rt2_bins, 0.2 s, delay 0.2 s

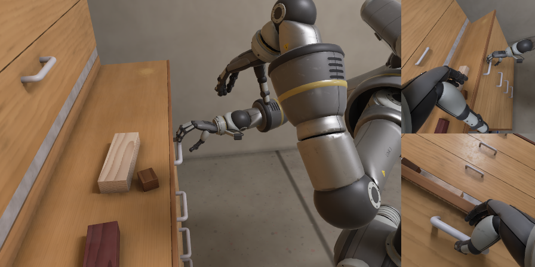R 726 306 183, 31 72 -62, 46 46 76, 42, tips 13 12 105, 18 66 106, 4 66 105, -10 67 102, -23 69 92. L 433 412 481, 0 0 -100, -100 0 0, 81, tips 13 10 103, 18 -89 104, 3 -90 105, -11 -90 102, -24 -88 86. Camera 77 968 796, 56 -64 -53, -77 -64 -5

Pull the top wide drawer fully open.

0 133 132 122 128 128 128 122 128 128 128 128 128 128 128 128 128 128 128 128 128 128 128 128 128 128 128 128 128 0 128 128 128 128 128 128 128 128 128 128 128 128 128 128 128
